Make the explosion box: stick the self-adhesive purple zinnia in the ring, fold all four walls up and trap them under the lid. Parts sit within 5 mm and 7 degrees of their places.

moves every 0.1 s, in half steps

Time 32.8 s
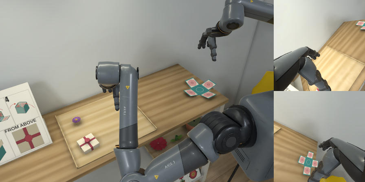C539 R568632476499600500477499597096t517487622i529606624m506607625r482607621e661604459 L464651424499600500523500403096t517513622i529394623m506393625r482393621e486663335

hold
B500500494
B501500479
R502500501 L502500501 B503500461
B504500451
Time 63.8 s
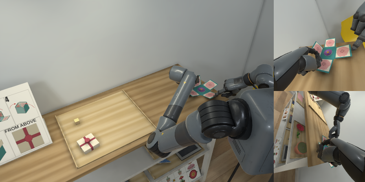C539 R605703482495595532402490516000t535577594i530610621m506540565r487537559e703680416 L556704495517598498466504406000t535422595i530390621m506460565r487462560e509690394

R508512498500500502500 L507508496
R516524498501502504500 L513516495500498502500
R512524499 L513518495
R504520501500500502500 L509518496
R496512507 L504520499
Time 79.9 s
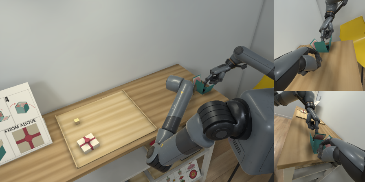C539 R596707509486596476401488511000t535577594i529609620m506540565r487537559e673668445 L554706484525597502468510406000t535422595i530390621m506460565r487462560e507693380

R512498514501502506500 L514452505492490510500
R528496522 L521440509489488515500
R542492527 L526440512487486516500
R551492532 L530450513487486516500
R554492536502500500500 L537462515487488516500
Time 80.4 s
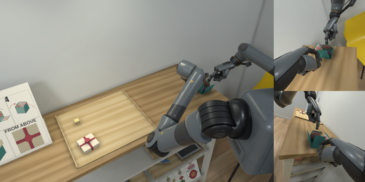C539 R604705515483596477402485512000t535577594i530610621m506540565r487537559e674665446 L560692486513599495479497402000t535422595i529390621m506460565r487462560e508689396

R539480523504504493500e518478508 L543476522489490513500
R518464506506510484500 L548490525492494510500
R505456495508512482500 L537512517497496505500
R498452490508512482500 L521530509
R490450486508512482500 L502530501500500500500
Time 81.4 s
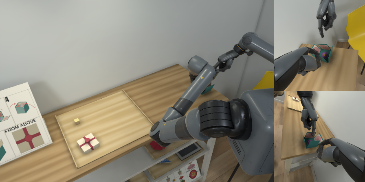C539 R608689515502599488404505526000t535577594i530610621m506540565r487537559e683659447 L566695489506599489486490402000t535422595i529390621m506460565r487462560e512687406

L503474503
L496462499
L495470497
L497488497
hold
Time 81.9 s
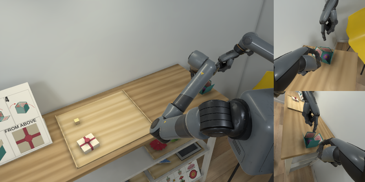C539 R609689515502599488404505526000t535577594i530610621m506540565r487537559e683659447 L566688489506599489486490402000t535422595i529390621m506460565r487462560e513685408

hold
R515502502497514505500 L469500485501506498500
R528504505493528512500 L438502468505512495500
R534504504493532514500 L426502459507514494500
R532504502493532514500 L424500461507516494500
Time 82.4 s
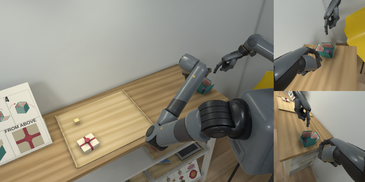C539 R613690516493599485409500541000t535577594i530610621m506540565r487537559e688662443 L556689484508599492478494403000t535422595i529390621m506460565r487462560e506687398

R532506504491534515500 L425502463507516494500
R529506507493532514500 L432502468505514497500
R517502504496518509500 L460502479503508497500
R506500500 L486500493
hold
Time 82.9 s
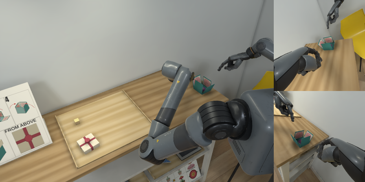C539 R618690517480596483420494560000t535577594i530610621m506540565r487537559e694665438 L542689477511599495468499405000t535422595i529390621m506460565r487462560e501687384

hold
hold
hold
Rt500498502
Rt499485515i500498501m500500501
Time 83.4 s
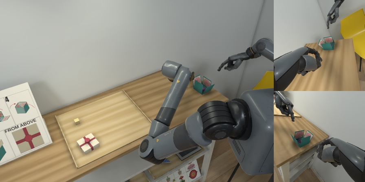C539 R618691517480596483420494559000t535577594i530610621m506540565r487537559e694665438 L542689477511599495469499405000t535422595i529390621m506460565r487462560e501687384

Rt494456530i500497502m500501505r500501503
Rt488429528i499496503m500501506r500501504
Rt486432515m500503508r500502506
Rt487451501m500503506
Rt492472495i500498501r500502504
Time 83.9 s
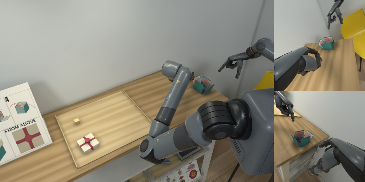C539 R618691517480596483420494559058t521501626i529606623m506543573r487539565e694665438 L542689477511599495469499405000t535422595i529390621m506460565r487462560e501687384

Rr500501502
hold
Lt500502502m500500501
Lt499516516i500501501m500502512
Lt494542529i500502502m500489540r500500502
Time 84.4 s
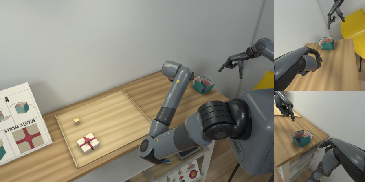C539 R618691517480596483420494559071t517487622i529605624m506544575r487540567e694665438 L542689477511599495469499405000t535426599i529390621m506461567r487462560e501687384

Lt489568528i500504503m500458556r500499504
Lt486567515i500503502m500435546r500499505
Lt487549501m500444521r500498504
Lt491530495m500470503r500498504
Lm500488499
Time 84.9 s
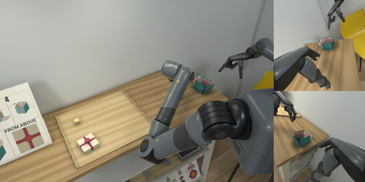C539 R618691517480596483420494559071t517487622i529605624m506544575r487540567e694665438 L542689477511599495469499405092t519505624i529395624m506398625r487460565e501687384

Lm500495499
Rt500501500 Lt499500500i500501500m500499499
R498498499499506502500t500506502i500494501 L490498492t500493502i499506501m500506500
R493496496497512505500t500511502i499489501 L473494484500500502500t500489502i499511501m500512500
R485498489496520509500t500516502i499489501 L449490470500498502500t500490501i499509499m500512500
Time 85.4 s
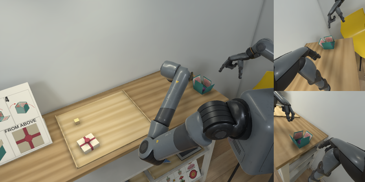C539 R618691517478596482422494563063t517492623i528599625m506544575r487540567e695666437 L540688476511599495469499405088t517506624i528403626m506399625r487459567e500687382

R478504485495528512500t500513500i499488500 L427490456500498502500t500489500m500512500
R475508482493532514500t500510500i499488500 L413492448500498502500t500491500i500506499m500512500
R472510480494534516500t499509500i499489500 L408494447501496504500t500490500i499510500m500512500e498498436
R472512480492534517500t499506500i499491500 L410496446t500497500i500501500m500500499
R473514482492534517500i500496500 L410498446499498502500t500497500i500502500m500501500r500500498
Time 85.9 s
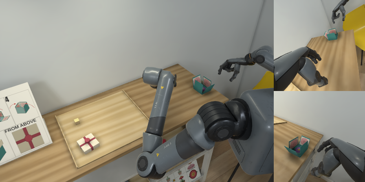C539 R610692512461591486445489583037t517510624i527581625m506544575r487540567e697674430 L517686462509600497471499404059t517492624i527416625m506416624r487459567e499686366

R475514482492534517500i500497500 L411498448499496504500t500500499i500502500m500503500r500500499
R475514482494534516500t500502500 L411496448t500498500i500505500
R473514482493534514500 L410496446501498504500t500497500i500504500m500504500r500500501
R473514482491534515500t500503500 L410498446501498504500t500499500i500500499m500501500
R475514482492536517500t500501500i500497500 L408500447499496502500t500495500i500501500m500502500r500500499
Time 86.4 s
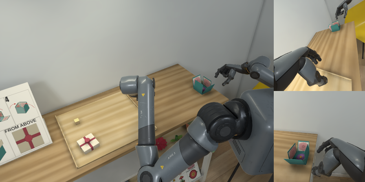C539 R603696508445583495476490597033t517512624i526579625m506544575r487540567e693685421 L492686448506600498473499404054t517490624i527418625m506419624r487459567e500685353

R473514482494536516500t500507499i499491499m500500498r500500498 L409498449499496502500t500498500i500502500m500501500r500501500
R473516482493534514500t500501500i500498500m500499500r500500499 L411498448501498504500i500502500m500501500
R472518480491534515500i500503500m500500501r500500501e457538461 L410500446501498504500t500496500i500504500m500503500r500500498
R477518483493532514500t500498500m500500501r500500501 L410500446501496504500t500498500i500501500m500501500r500499500
R480516486495528514500 L411500448t500499500m500499500
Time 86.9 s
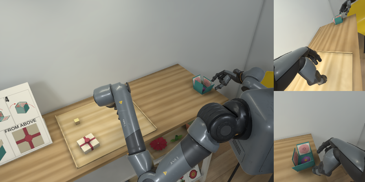C539 R595700503434574509510496599030t517515624i526577625m506544575r487540567e681697410 L467685433504600499476500403047t517486624i526421625m506422624r487460565e499682347

R485514489494522510500 L411500448499498504500i500499500r500500502
R490512494496516507500 L411502448499496504500i500499500
R497508497 L410502446501496504500
R500504498500502500500 L412504446501498504500
L417504451501498504500
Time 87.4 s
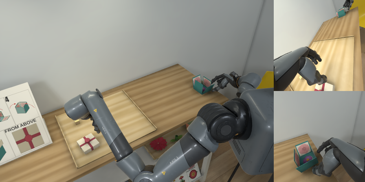C539 R593703502431571516522500598030t517514623i526578625m506544575r487540567e675700404 L443686419502600499479500402049t517486624i527420625m506420624r487460567e495677346

L425508457499496504500
L444510467
L464512478
L483508490500500502500
L495502497
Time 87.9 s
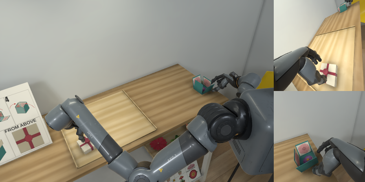C539 R593703502431571516522500598030t517514623i526578625m506544575r487540567e675700404 L429688411500600500480500402049t517486624i527420625m506420624r487460567e492673347

L500500500
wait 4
L502500500
hold
hold
L500502500t500499500
L500510500t500495500i500505500m500505500
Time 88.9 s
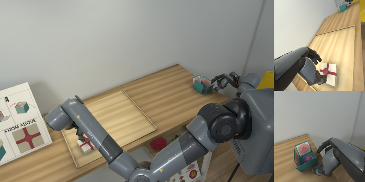C539 R593703502431571516522500598030t517514623i526578625m506544575r487540567e675700404 L429689411499600500480499402049t517486624i527420625m506420624r487460567e492673347

L498520500500498500500
L499528502t500495500i500505500m500505500
L499532502t500498500i500501500m500501500
L500532500t500493499i500503500m500503500r500500498
L500528500t500499500i500501500m500501500r500500499
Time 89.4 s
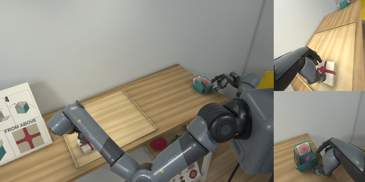C539 R593703502431571516522500598030t517514623i526578625m506544575r487540567e675700404 L429696411500600500481499402038t517480624i526426625m506425624r487460567e494675346

L500522500t500494499i500504500m500504500r500500499
L500516500502498500500t500502500i500501500m500501500r500500501
L502508500i500499500
L502502500500500500500i500499500m500499500
hold
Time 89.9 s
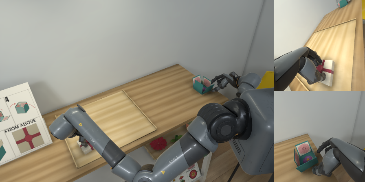C539 R593703502431571516522500598030t517514623i526578625m506544575r487540567e675700404 L429700411500600500482500402035t517479623i526427625m506428624r487460567e495677346

Lt500498500i500503500m500503500
Lt500495500i500505500m500505500
hold
Lt500496500i500505500m500505500
Lt500497500i500505500m500505500
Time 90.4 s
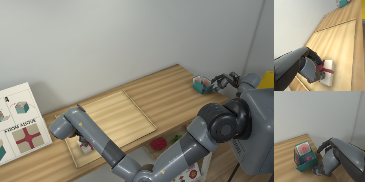C539 R593703502431571516522500598030t517514623i526578625m506544575r487540567e675700404 L429700411500600500481500402025t517474623i525433625m506433625r487460567e495677346

Lt500497500i500505500m500505500
Lt500496500i500505500m500505500
Li500505500m500505500
Lt500501500i500505500m500502500
Lt500497499i500501499m500501499
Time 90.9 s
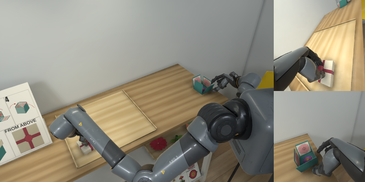C539 R593703502431571516522500598030t517514623i526578625m506544575r487540567e675700404 L429700411500600500481500402018t517473624i525439625m506438625r487460567e495677346

Lt500490498i500503499m500503498r500500498
Lt501484496i500505498m500506497r500500497
Lt501486496
Li499507498m500507498r500500497
Lt501487497r500500497
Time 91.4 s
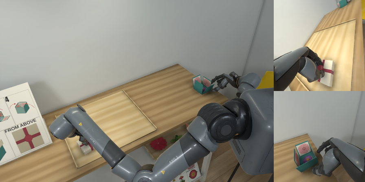C539 R593703502431571516522500598030t517514623i526578625m506544575r487540567e675700404 L429700411500600500481500402015t517470623i525439625m506438625r487460563e495677346

Lm500508497
Lt502486496i499507498r500500497
L500496500t502485496
L505480505i499508498r500500497
L515462511500502498500
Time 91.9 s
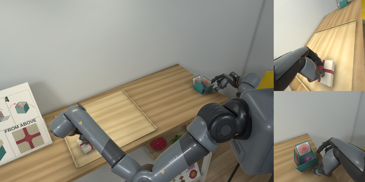C539 R593703502431571516522500598030t517514623i526578625m506544575r487540567e675700404 L430697412500600500481500402015t517470623i525439625m506439625r487460559e495676346

L538450528i499508497r500499498
L561446546500502498500
L576454555499502496500
L581464560499502496500r500499499
L584472561501502496500
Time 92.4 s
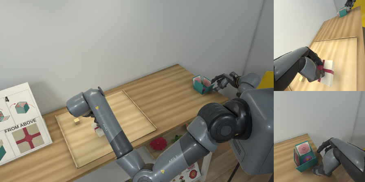C539 R593703502431571516522500598030t517514623i526578625m506544575r487540567e675700404 L448685425502600499479499402015t517470623i525439624m506439625r487458557e495678348

L585478561501502496500
L585482561499502496500
L586484563499502496500
L586486563501502496500
L585488561501502496500
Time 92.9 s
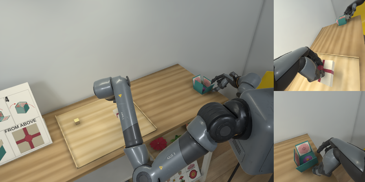C539 R593703502431571516522500598030t517514623i526578625m506544575r487540567e675700404 L472681442505600499478500402015t517470623i525439624m506439624r487458557e496680352

L585490561501502496500e498510533
L586490563501504496500
L586492563
L588492562499502496500
L588494562499502496500
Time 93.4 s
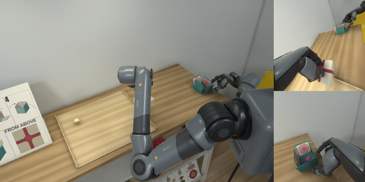C539 R593703502431571516522500598030t517514623i526578625m506544575r487540567e675701405 L495678459508600498476500403015t517470623i525439624m506439624r487458557e494681363

L586494563501502496500
L585496561501502496500
L585496561
L586498563501502498500
L588498562501502496500
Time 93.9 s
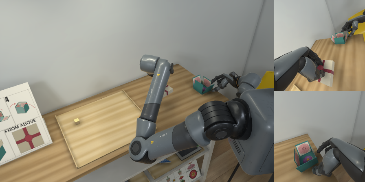C539 R593703502431571516522500598030t517514623i526578625m506544575r487540567e675701405 L519677477510599497474500403015t517470623i525439624m506439624r487458557e492679379

L588498562501502496500e517500574
L586498563501502496500
L586500563501502496500
L588500562501502498500
L588500562501502498500
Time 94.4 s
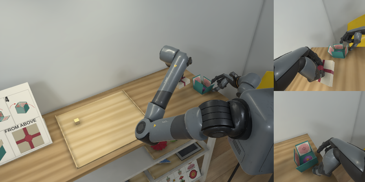C539 R593703502431571516522500598030t517514623i526578625m506544575r487540567e675701404 L543677494513599497472500404015t517470623i525439624m506439624r487458557e498677399

L586502563499502496500
L588504562499504496500
L586504563501502496500
L578506557501502498500
L566510547501502498500
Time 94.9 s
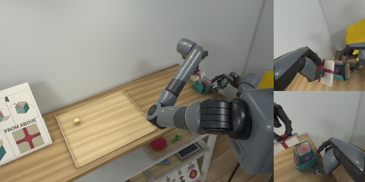C539 R593703502431571516522500598030t517514623i526578625m506544575r487540567e675701404 L566678510515599495470500405015t517470623i525439624m506439624r487458557e510674418

L546512534
L528512520501500498500
L513508509
hold
hold
hold
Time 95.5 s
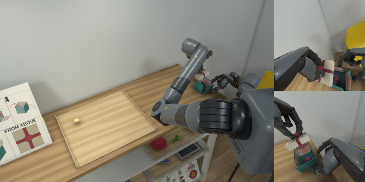C539 R593703502431571516522500598030t517514623i526578625m506544575r487540567e675701404 L571680514517599496470501405015t517470623i525439624m506439624r487458557e515674423

hold
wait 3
R498500500500502500500 L492506500498500490500
L486514501493502481500
R496498501 L484518500492502475500
R494498501 L485516500492500475500
